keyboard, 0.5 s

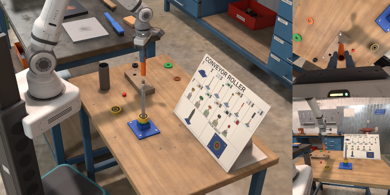R -16 959 1636, 0 100 0, -35 0 -94, 22. Camera 1943, 0 59 81, 100 0 0

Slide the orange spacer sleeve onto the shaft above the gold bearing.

> d5 r78 s107 q3 x10
